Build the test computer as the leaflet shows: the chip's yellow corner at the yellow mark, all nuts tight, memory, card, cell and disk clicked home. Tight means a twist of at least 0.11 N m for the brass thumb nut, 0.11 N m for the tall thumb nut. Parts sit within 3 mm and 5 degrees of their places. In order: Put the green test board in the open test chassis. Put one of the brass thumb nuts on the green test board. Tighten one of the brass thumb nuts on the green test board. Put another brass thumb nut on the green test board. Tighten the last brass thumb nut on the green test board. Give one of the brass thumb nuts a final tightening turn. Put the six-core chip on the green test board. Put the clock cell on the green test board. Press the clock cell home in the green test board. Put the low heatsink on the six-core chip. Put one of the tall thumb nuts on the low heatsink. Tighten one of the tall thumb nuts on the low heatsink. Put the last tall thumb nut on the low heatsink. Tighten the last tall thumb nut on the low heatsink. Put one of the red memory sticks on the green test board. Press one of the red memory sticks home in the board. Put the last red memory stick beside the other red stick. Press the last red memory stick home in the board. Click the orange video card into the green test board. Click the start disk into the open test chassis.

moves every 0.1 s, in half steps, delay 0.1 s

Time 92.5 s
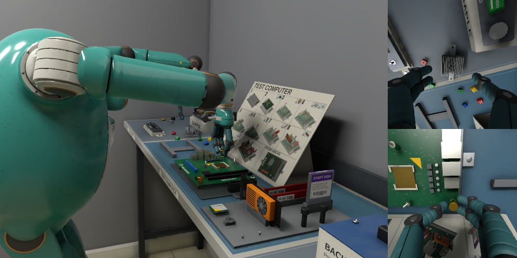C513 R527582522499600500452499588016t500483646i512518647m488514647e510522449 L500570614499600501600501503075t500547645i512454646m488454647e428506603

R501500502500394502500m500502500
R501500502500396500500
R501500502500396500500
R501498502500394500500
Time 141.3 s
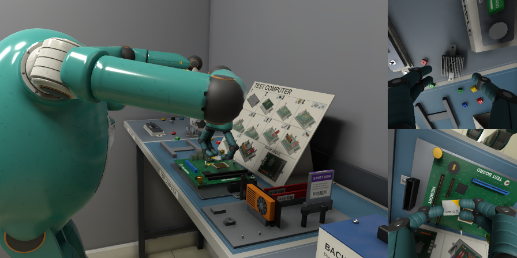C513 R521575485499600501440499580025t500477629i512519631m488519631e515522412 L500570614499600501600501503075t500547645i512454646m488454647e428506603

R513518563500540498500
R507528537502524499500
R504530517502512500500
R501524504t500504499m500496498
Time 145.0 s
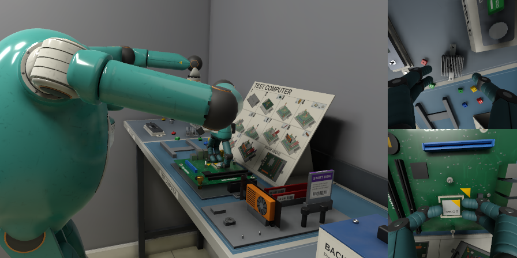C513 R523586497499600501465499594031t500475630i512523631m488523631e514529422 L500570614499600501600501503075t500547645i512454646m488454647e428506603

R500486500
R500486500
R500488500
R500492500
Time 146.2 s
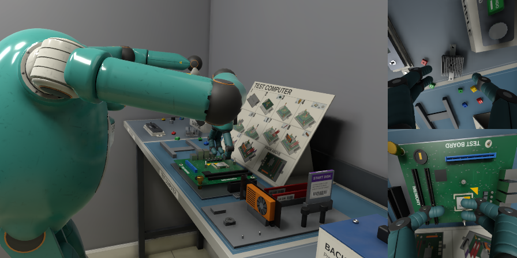C513 R523577487499600501468499595026t500479629i512521630m488521630e515524415 L500570614499600501600501503075t500547645i512454646m488454647e428506603

R498498401500508502500t500501500i500497500m500497500
R498500401498510500500t500499500i500499500m500499500
R498502401498510500500t500501500i500498500m500498500
R499500399500510502500t500500501i500500501m500500501
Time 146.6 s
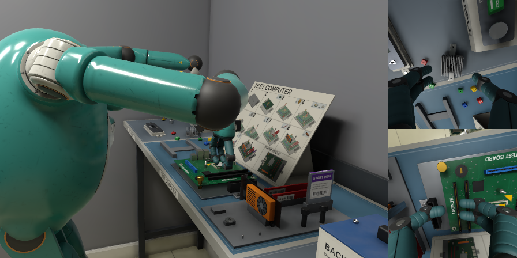C513 R522577462499600500475500597023t500479629i512519630m488519630e510521388 L500570614499600501600501503075t500547645i512454646m488454647e428506603

R498500401500508502500t500502500i500498500m500498500
R498500401500508500500t500501500i500499500m500500501
R498500401500508500500t500502499i500498499m500498499
R498500401500508502500t500500501i500500501m500500501
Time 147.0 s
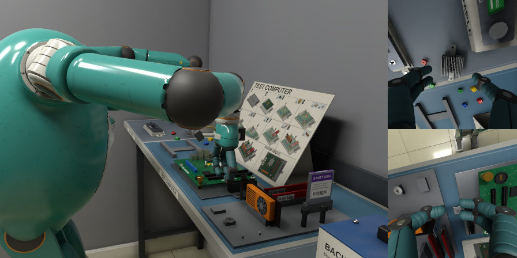C513 R522577443499600501481499598021t500480629i512518630m488519631e502517373 L500570614499600501600501503075t500547645i512454646m488454647e428506603

R500500401498510501500m500500501
R499500407498510500500i500501500m500501500
R499502415500508500500
R498508434500506500500
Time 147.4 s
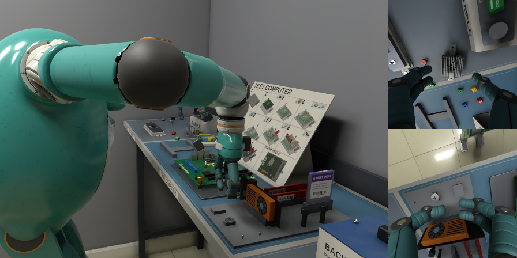C513 R522578421499600500488500599021t500480630i512518631m488519631e489507358 L500570614499600501600501503075t500547645i512454646m488454647e428506603

R500514451t500500499
R501518473
R500518492
R500514500
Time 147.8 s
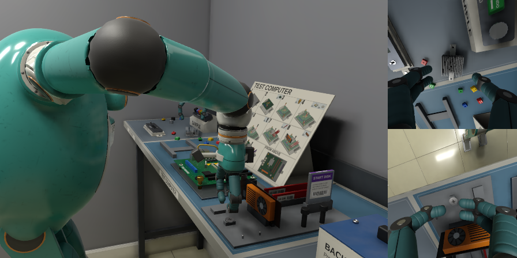C513 R522581413499600500490500599021t500480629i512519630m488519630e482502353 L500570614499600501600501503075t500547645i512454646m488454647e428506603

hold
hold
R500500500
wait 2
R504514501
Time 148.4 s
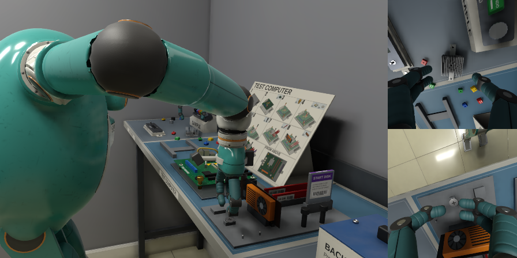C513 R522582413499600500490500599021t500480629i512519630m488519630e482502353 L500570614499600501600501503075t500547645i512454646m488454647e428506603

R505526503502502499500
R503526503
R502520500
R500518500
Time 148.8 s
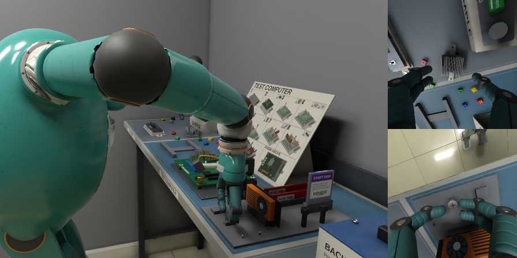C513 R523587413500600501491499600021t500480629i512519630m488519630e483505353 L500570614499600501600501503075t500547645i512454646m488454647e428506603

R500516500
R500508498
hold
hold
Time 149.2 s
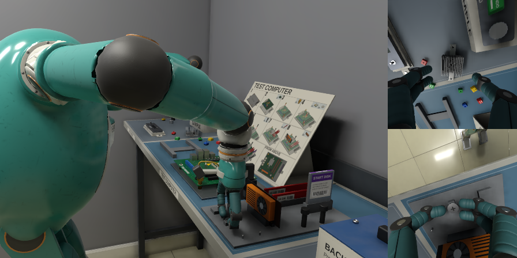C513 R523589413500600501491499600021t500480629i512519630m488519630e483506353 L500570614499600501600501503075t500547645i512454646m488454647e428506603

hold
Rt500505500i500495500m500495500
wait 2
Rt500503500i500495500m500495500
Ri500495500m500501500
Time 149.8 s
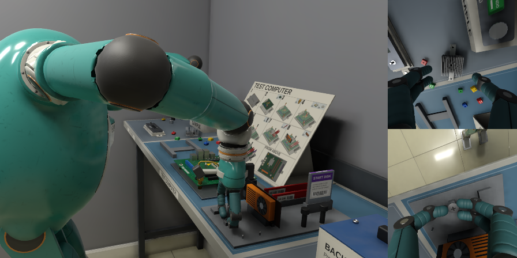C513 R523589413500600501491499600013t500485629i512515630m488515631e483506353 L500570614499600501600501503075t500547645i512454646m488454647e428506603

Rt500498500i500498500
Rt500500499i500499499m500498499
Rt500501499i500499499m500496499
Rt500502499
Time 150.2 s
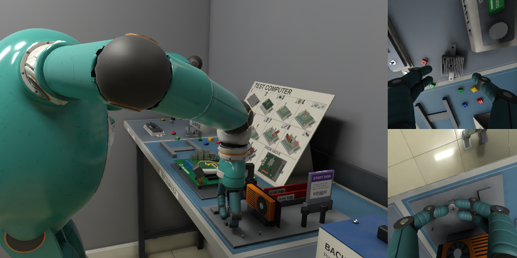C513 R523589413500600501491499600012t500485629i512512630m488516631e483506353 L500570614499600501600501503075t500547645i512454646m488454647e428506603

Rt500502499
hold
Rt500501500
hold
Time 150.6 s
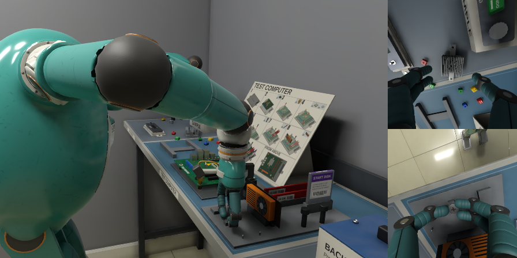C513 R522589413500600501491499600010t500486629i512512630m488515631e483506353 L500570614499600501600501503075t500547645i512454646m488454647e428506603

R500498500t500502499i500498499m500496498
R500490500
R500478500t500502499
R500468500i500499500m500498500
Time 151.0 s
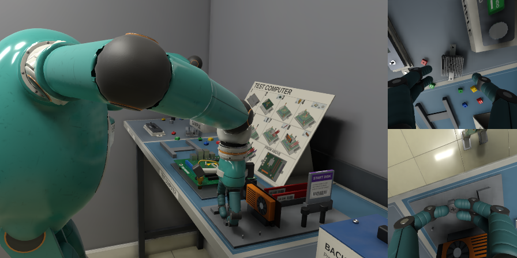C513 R523587413500600501491499600010t500486629i512511630m488514630e483505353 L500570614499600501600501503075t500547645i512454646m488454647e428506603

R497464514500496500500
R491464537500488500500e517494515
R484472564500480500500
R478486587500474500500
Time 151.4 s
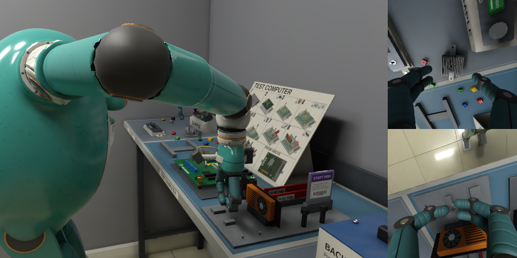C513 R521581417500600501487499599010t500486629i512511630m488514631e484503354 L500570614499600501600501503075t500547645i512454646m488454647e428506603

R473496600500470500500
R472500604500468500500
R474500603500468500500
R472498604500468500500
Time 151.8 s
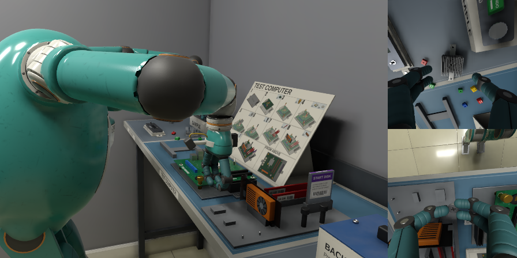C513 R516579437500600501465499594010t500486629i512511630m488514631e496513365 L500570614499600501600501503075t500547645i512454646m488454647e428506604

R472500602500468500500e552532587
R474502595502470500500
R477504583502474500500
R481512565500480500500
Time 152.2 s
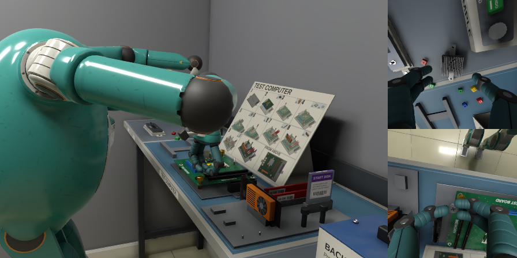C513 R510578459500600501444499583010t500486629i512511630m488514631e508521384 L500570614499600501600501503075t500547645i512454646m488454647e428506603

R489516543500488500500
R496522517500494500500
R500518502
R500510498
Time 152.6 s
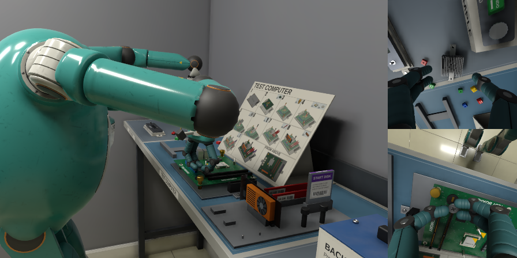C513 R507582469500600501435499576010t500486629i512511630m488514631e511526394 L500570614499600501600501503075t500547645i512454646m488454647e428506603

R500504500
hold
hold
hold
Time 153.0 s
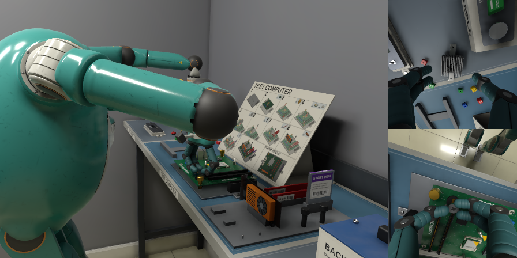C513 R507583469500600501435499576010t500486629i512511630m488514631e511526394 L500570614499600501600501503075t500547645i512454646m488454647e428506603

R497506497
R495510495
R497510495
R497510497
R499510498
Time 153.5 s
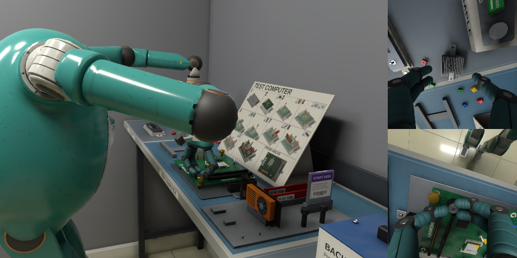C513 R506585468500600501435499576010t500486629i512511630m488514631e510528393 L500570614499600501600501503075t500547645i512454646m488454647e428506603

R500508500
hold
hold
hold
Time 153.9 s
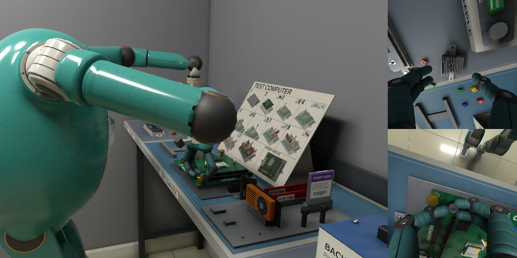C513 R506586468500600501435499576010t500486629i512511630m488514631e510528393 L500570614499600501600501503075t500547645i512454646m488454647e428506603

Rt500501500i500499500m500499500
Rt500499500i500501500m500501500
Rt500498500i500503500m500502500
Rt500496500i500504500m500504500
Rt500496500i500504500m500505500
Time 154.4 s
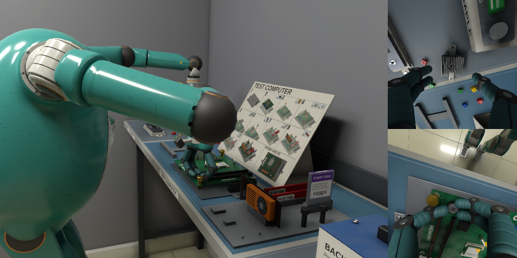C513 R506586468500600501435499576012t500484629i512513630m488514631e510528393 L500570614499600501600501503075t500547645i512454646m488454647e428506603

Ri500503500
Rm500504501
hold
Ri500502500m500501500
Rm500499500
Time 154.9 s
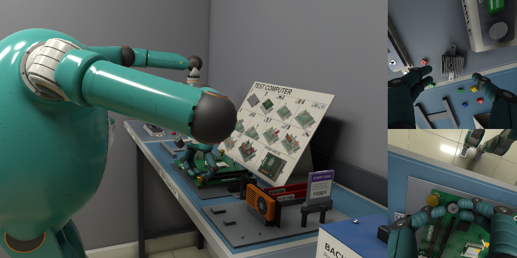C513 R506586468500600501435499576020t500481629i512517630m488520631e510528393 L500570614499600501600501503075t500547645i512454646m488454647e428506603

R500498500
R500496500
R500494500
R500492498
R500492498
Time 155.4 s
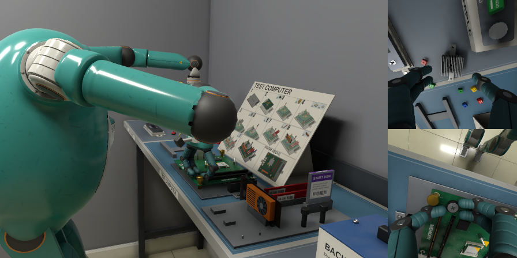C513 R506585468500600501435499576020t500481629i512518630m488519631e510528393 L500570614499600501600501503075t500547645i512454646m488454647e428506603

R500494500
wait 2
R500500500
hold
R500500502502500500500
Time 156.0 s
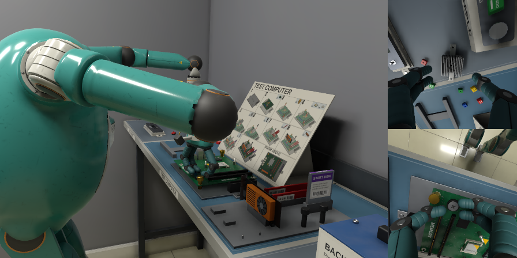C513 R506584468500600501435499576020t500481629i512518630m488519631e510527393 L500570614499600501600501503075t500547645i512454646m488454647e428506603

R496498507505500503500
R491498510509500506500
R488500514510500509500
R490500514508500508500
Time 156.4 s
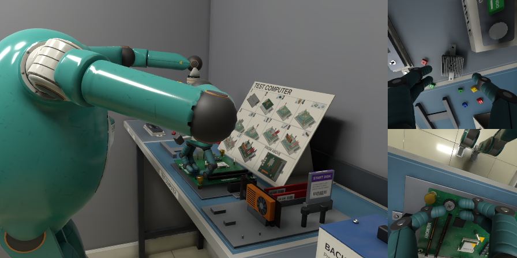C513 R505584470496600506435493576020t500481629i512518630m488519631e510528392 L500570614499600501600501503075t500547645i512454646m488454647e428506603

R491500512506500508500
R494500509507500506500
R497502503
R500506500
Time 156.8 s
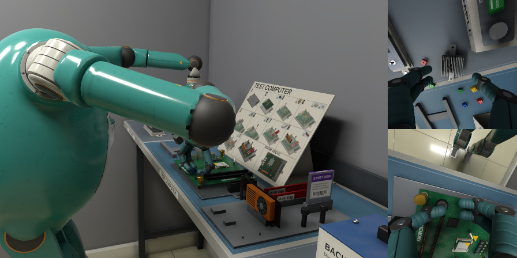C513 R503584472491599511436486575020t500481629i512518630m488519631e509529392 L500570614499600501600501503075t500547645i512454646m488454647e428506603

R500510500
R500512500
R500512500t500500501
R498516500
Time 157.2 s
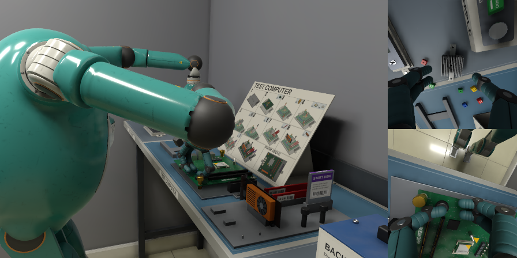C513 R503586472492599511436486575019t500482628i512518630m488519631e509530391 L500570614499600501600501503075t500547645i512454646m488454647e428506603

R498520501
R498524501t500498504
R495526503t500497505
R495528503
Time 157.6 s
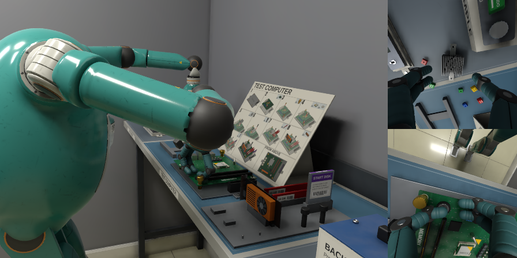C513 R504587472493599511436487576018t500484625i512518630m488519631e509530391 L500570614499600501600501503075t500547645i512454646m488454647e428506603

R495530505t500495508
R495530505t500494510
R495530505t500493511
Rt500492512
Rt500491513
